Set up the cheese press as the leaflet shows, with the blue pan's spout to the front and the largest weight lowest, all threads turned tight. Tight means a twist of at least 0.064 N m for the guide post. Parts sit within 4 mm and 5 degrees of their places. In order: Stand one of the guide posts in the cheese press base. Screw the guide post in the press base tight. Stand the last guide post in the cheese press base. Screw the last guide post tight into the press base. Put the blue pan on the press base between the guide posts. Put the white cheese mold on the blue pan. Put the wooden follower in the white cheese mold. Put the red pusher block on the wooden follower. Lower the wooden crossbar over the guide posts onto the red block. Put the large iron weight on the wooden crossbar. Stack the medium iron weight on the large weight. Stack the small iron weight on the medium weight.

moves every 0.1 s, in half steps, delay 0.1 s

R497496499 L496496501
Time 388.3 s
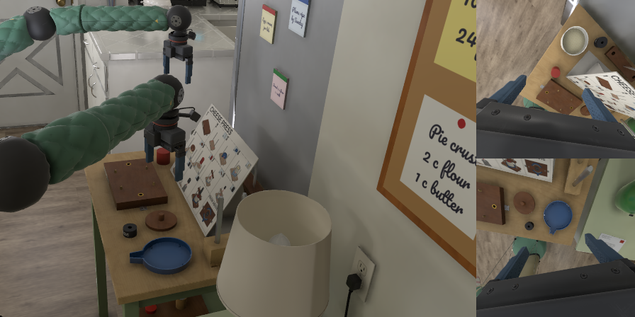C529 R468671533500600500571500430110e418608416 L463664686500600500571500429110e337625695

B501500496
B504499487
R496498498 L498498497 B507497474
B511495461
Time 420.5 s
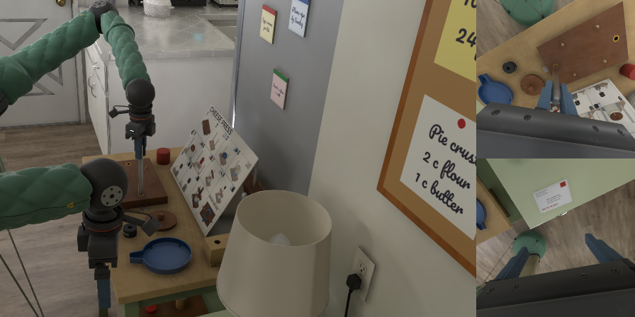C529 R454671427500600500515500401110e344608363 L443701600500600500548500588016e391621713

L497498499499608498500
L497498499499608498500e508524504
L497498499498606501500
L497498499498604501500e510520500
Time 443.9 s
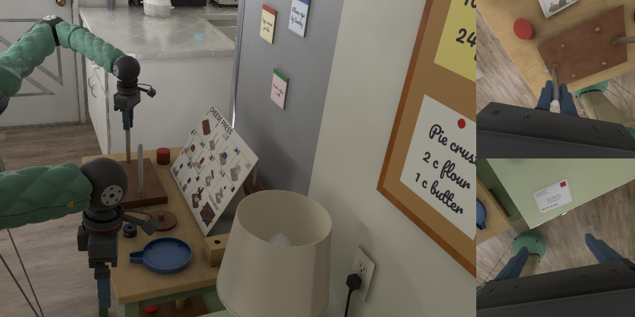C529 R453671427500600500515500401110e344608363 L425700649500600500456500410016e336644739

L496498501500526500500
hold
hold
L497498499500498500510
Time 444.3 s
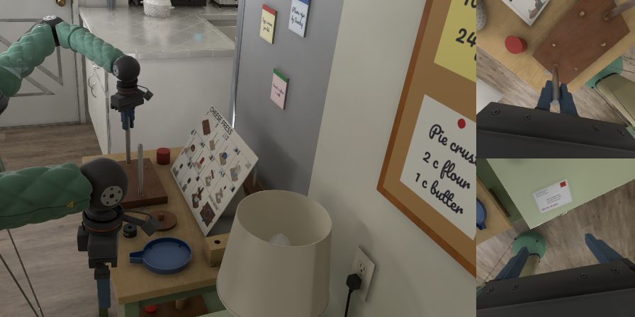C529 R453671427500600500515500401110e344608363 L424700649500600500439500421016e336644739

L497498499500498500507
L497498499500500500500
hold
L498498501500492500500
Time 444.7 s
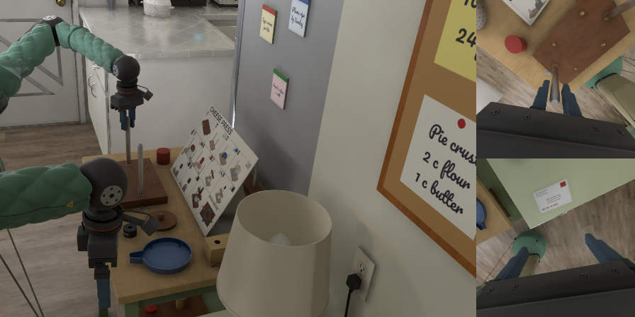C529 R453671427500600500515500401110e344608363 L424700649500600500439500421023e336644739

L498498501500454500500
L498498501500412500500e506494498
L497498502500392500500
L496498501500390500500e505490497
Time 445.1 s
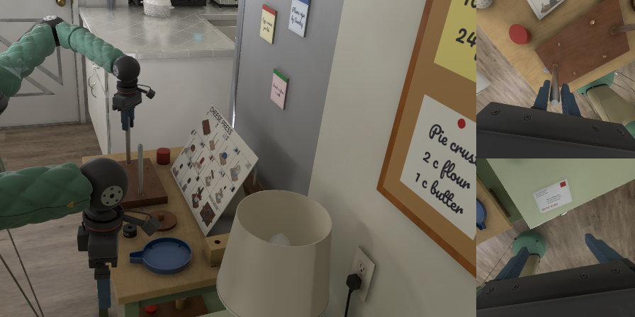C529 R453671427500600500515500401110e344608363 L424700649500600500478500403023e336644739

L497498499500388500500
L498496501500386500500
L498498501500386500500e506492498
L498498501500386500500
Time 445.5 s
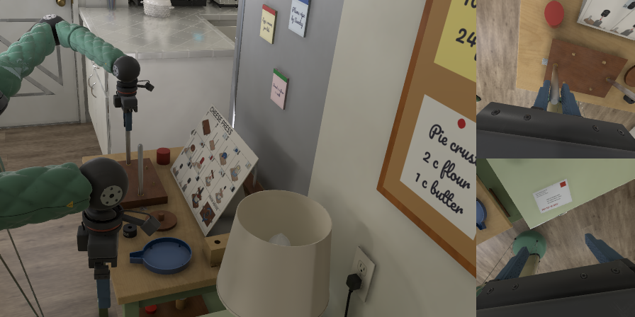C529 R453671427500600500515500401110e344609363 L424700649500600500556500417023e336643739

L497498499499388498500
L496498501500388500500e504496499
L497498502500388500500
L498498501500390500500e505486497
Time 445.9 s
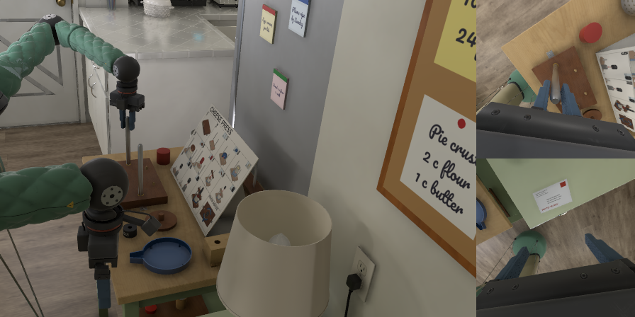C529 R453671427500600500515500401110e344608363 L424700649499600500599501484023e336642739

L498500501500386500500
L498496501502388499500
L497498499500388500500e506494498
L497498499500386500500
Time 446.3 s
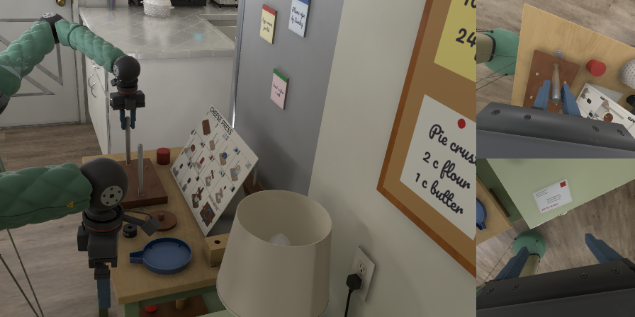C529 R453671427500600500515500401110e344609363 L424700649500600500579500561023e336641739

L498498501500388500500
L498498501502388499500e506490498
L498498501500388500500
L498496501500388500500e506492498
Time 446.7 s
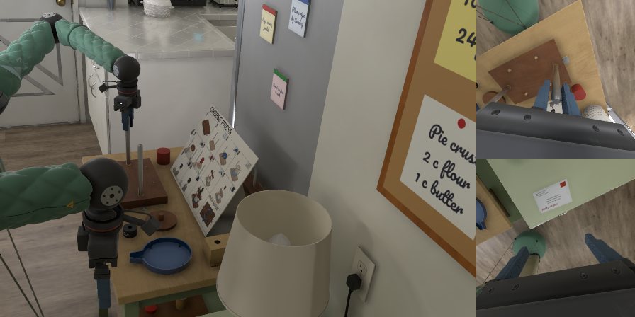C529 R453671427500600500515500401110e344609363 L424700649500600500509500600023e336640739

L498498501500388500500
L497498499502386499500e508490497
L496500501500388500500
L498498501500388500500e505488497
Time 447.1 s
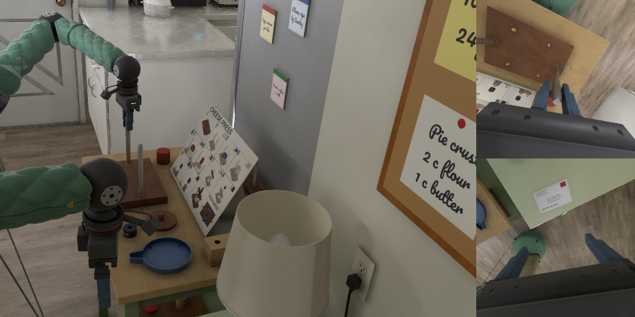C529 R453671427500600500515500401110e344609363 L424700649500600500433500574023e336640739

L498498501500388500500
L498496501502386499500
L497498499500386500500e506490498
L498498501500394500500
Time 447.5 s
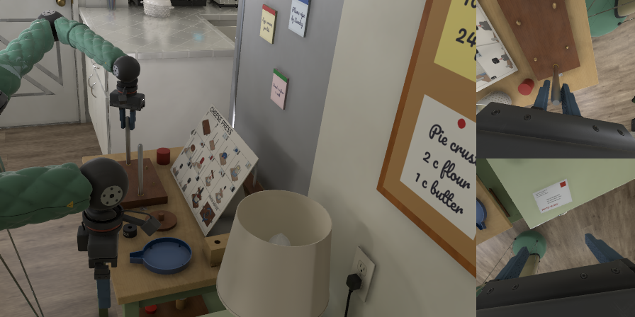C529 R453671427500600500515500401110e344609363 L424700649500600500400500502023e336639738

L498498501500434500500
L497498502500476500500
hold
L497498499500500500487
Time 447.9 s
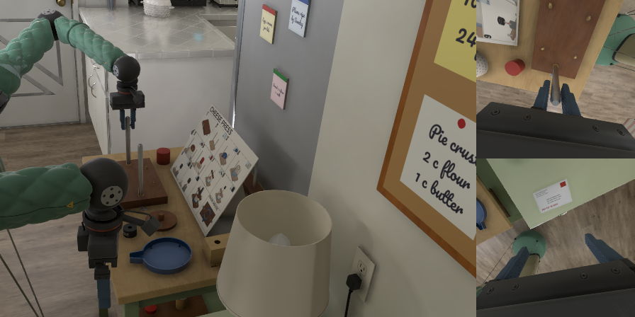C529 R453671427500600500515500401110e344608363 L424700649500600500407500462023e335638738

hold
L498498501
hold
L498498501500508500500
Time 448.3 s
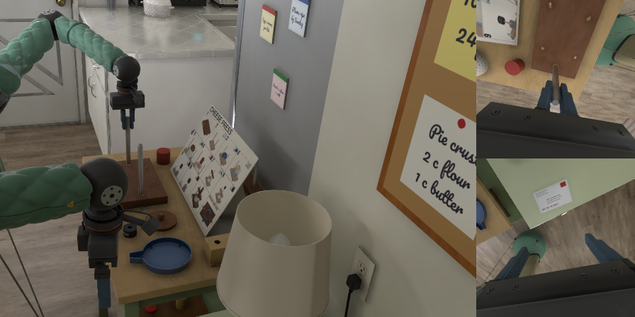C529 R453671427500600500515500401110e344608363 L424700649500600500407500462016e336638738

L498498501500546500500e506494498
L498498501500588500500
L498498501500610500500e507500500
L498498501500610500500
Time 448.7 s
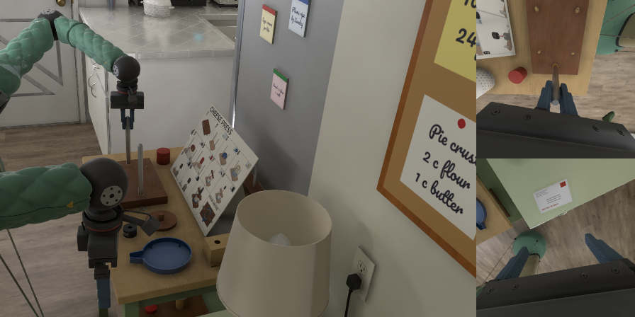C529 R453671427500600500515500401110e344609363 L424700649500600500400500504016e336639738

L498498501500612500500e507500500
L498498501500614500500
L500498500500614500500e507500500
L500498500500614500500
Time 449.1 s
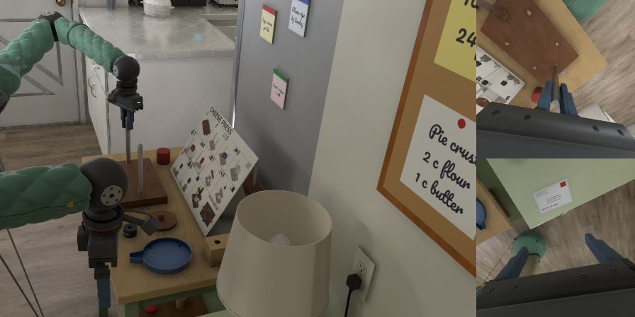C529 R453671427500600500515500401110e344608363 L424700649500600500434500575016e336640739

L500498500500614500500e507500500
L500498500500610500500
L502498499500612500500e509500499
L502498499500612500500
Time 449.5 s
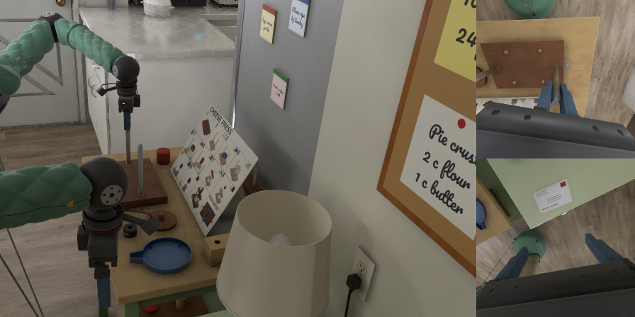C529 R453671427500600500515500401110e344608363 L424700649500600500511500599016e336641739

L501498497500612500500e509498499
L501498497500614500500
L501498497500612500500e507498500
L501498497500612500500
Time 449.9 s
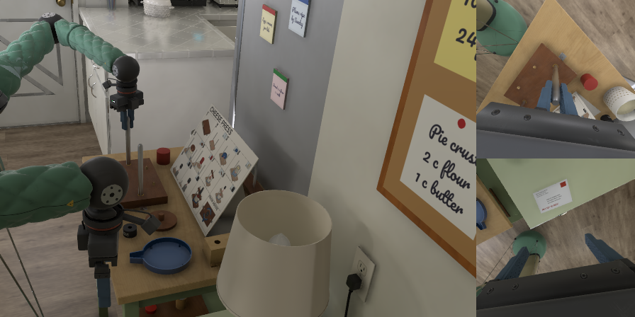C529 R453671427500600500515500401110e344608363 L424700650500600500580500560016e336642739

L499498496500614500500e509498499
L499498496500614500500
L499498496500612500500e511498498
L498498497500612500500
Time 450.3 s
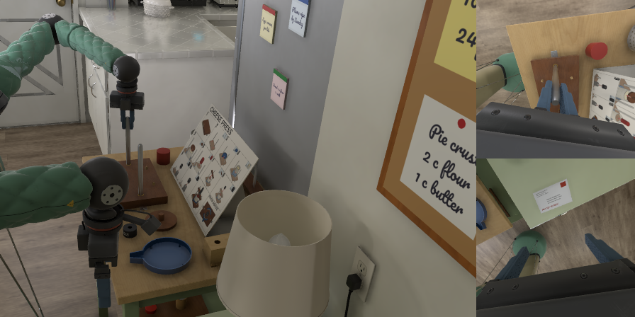C529 R453671427500600500515500401110e344608363 L424701650500600500598500482016e336643739

L498498497500610500500e509500499
L498498497500614500500
L498498497500614500500e511498498
L498498497500614500500
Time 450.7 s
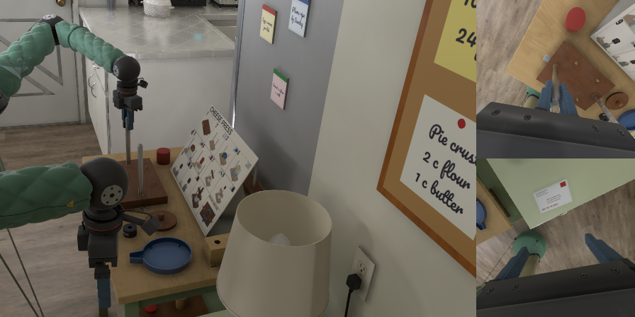C529 R453671427500600500515500401110e344608363 L424701650500600500554500416016e336643739

L496498498500612500500e508494497
L496498498500614500500
L496498498500612500500
L496498498500606500500
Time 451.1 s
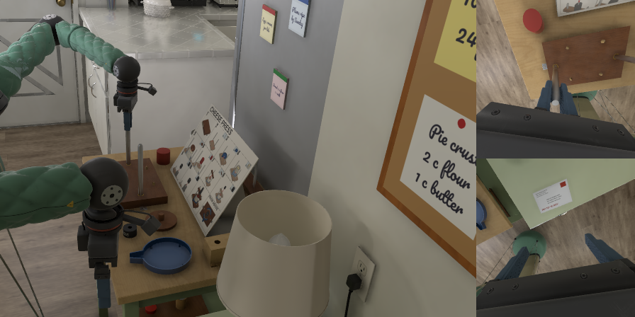C529 R453671427500600500515500401110e344609363 L424701649500600500476500403016e336644739

L497498499500568500500e507498500
L497498499500526500500
hold
hold
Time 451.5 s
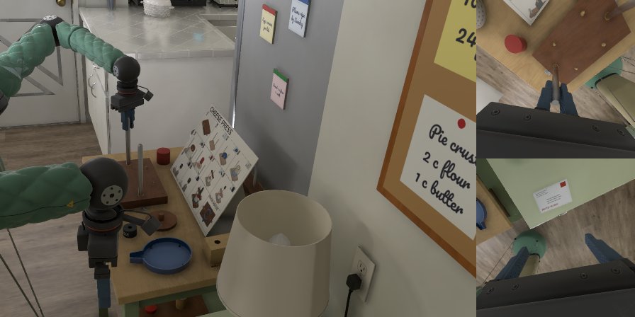C529 R453671427500600500515500401110e344608363 L424701649500600500439500421016e336644739

L497498499500500500510
L497498499500500500507
hold
hold
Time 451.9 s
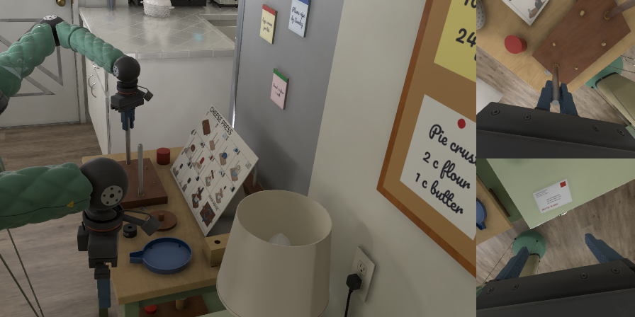C529 R453671427500600500515500401110e344608363 L424701649500600500439500421023e336644739

L498498501500492500500
L498498501500456500500
L498498501500416500500e506494498
L497498502500394500500
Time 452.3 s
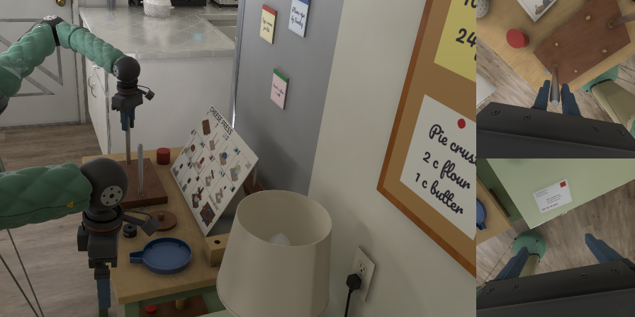C529 R453671427500600500515500401110e344608363 L424701649500600500466500406023e337644739

L498496501500390500500e504494499
L497498499500390500500
L497498499500390500500e506492498
L496500501500392500500
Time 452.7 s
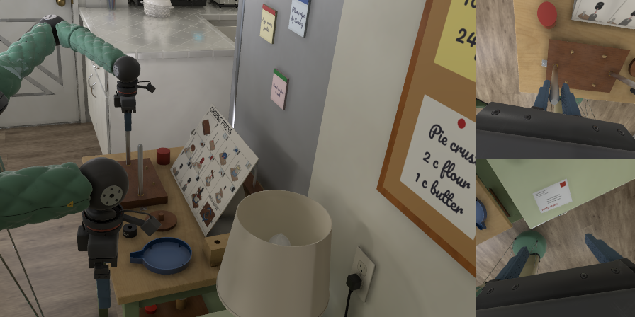C529 R453671427500600500515500401110e344608363 L424701649499600500544500410023e336643739

L498498501500392500500e504494499
L498498501500392500500
L498496501502392499500e506492498
L498498501502390499500
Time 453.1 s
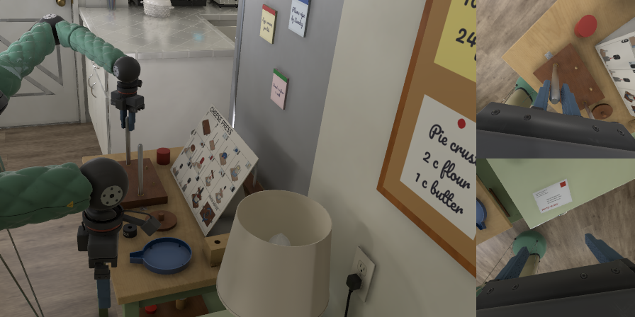C529 R453671427500600500515500401110e344608363 L424701649499600500595501468023e336642739

L498498501500390500500e504494499
L497498502500392500500
L496498501500390500500e503488498
L497498499499392498500
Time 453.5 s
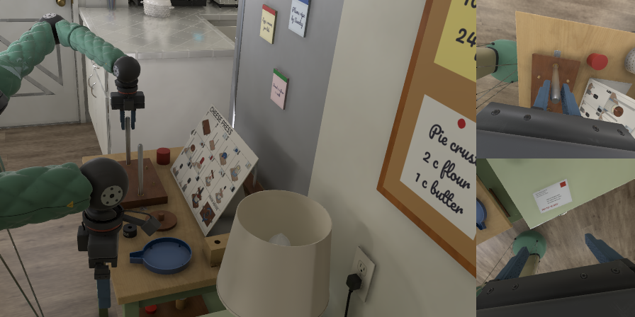C529 R453671427500600500515500401110e344608363 L424701649499600500589501546023e336642739

L498496501499398498500
L498498501500434500500
hold
hold
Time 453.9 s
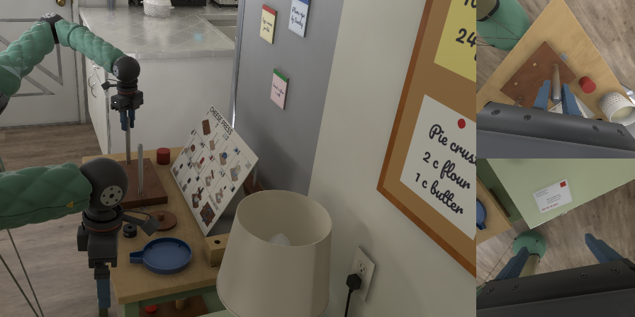C529 R453671427500600500515500401110e344609363 L424701649500600500557500582023e336642739

L497498499500500500487
hold
hold
hold
hold
